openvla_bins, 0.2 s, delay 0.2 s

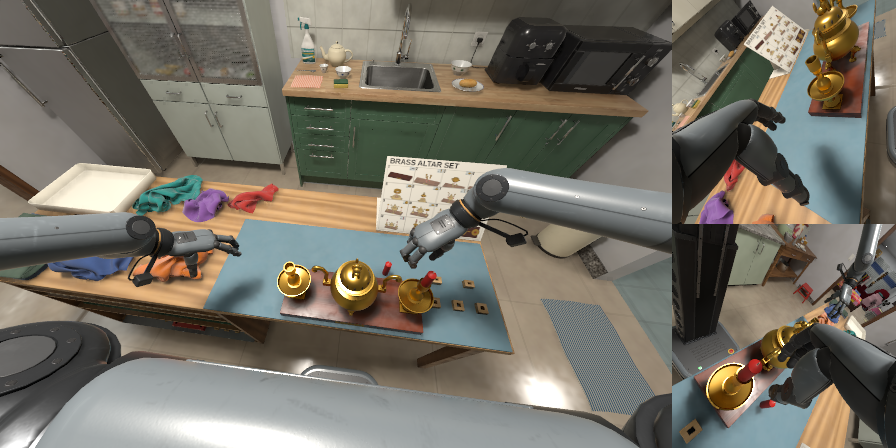R 215 86 555, 2 60 80, -97 20 -12, 38, tips 17 19 123, 26 74 125, 6 74 125, -13 40 66. L -333 103 619, 0 60 80, -79 49 -37, 96, tips 16 13 122, 29 -106 123, 6 -106 125, -13 -40 66. Base. Camera 770, 0 -60 -80

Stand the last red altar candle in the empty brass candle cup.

120 133 166 128 120 118 102 128 128 128 128 128 128 128 128 128 128 128 128 128 128 128 128 128 128 255 128 128 128 128 128 128 128 128 128 128 128 128 128 128 128
